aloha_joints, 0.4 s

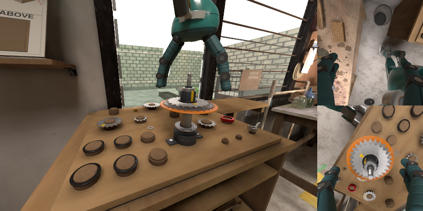R joints 109 89 -66 134 108 -90 39, 365 -234 163, 0 0 -100, 85 52 0, 126, tips 0 -73 146, 12 71 147, -12 71 147. L joints 59 137 -7 111 -39 102 -63, 301 367 361, 0 0 -100, 0 -100 0, 126, tips 0 75 145, 12 -74 147, -12 -74 147. Torso joints 405. Base. Head -30 16. Camera 180 -47 180, 83 -48 -27, -50 -87 0
[1.035, 2.389, -0.129, 1.944, -0.688, 1.780, -1.107, 1.00, 0.000, 0.075, 0.145, 0.012, -0.074, 0.147, -0.012, -0.074, 0.147, 1.895, 1.560, -1.157, 2.334, 1.889, -1.572, 0.686, 1.00, 0.000, -0.073, 0.146, 0.012, 0.071, 0.147, -0.012, 0.071, 0.147, 0.405, 0.000, 0.000, 0.000, -0.522, 0.277]

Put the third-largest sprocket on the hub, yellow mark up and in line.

[1.034, 2.389, -0.128, 1.944, -0.688, 1.780, -1.107, 1.00, 0.000, 0.075, 0.145, 0.012, -0.074, 0.147, -0.012, -0.074, 0.147, 1.892, 1.553, -1.159, 2.315, 1.883, -1.575, 0.674, 0.94, 0.000, -0.064, 0.145, 0.012, 0.065, 0.146, -0.012, 0.065, 0.146, 0.405, 0.000, 0.000, 0.000, -0.521, 0.277]
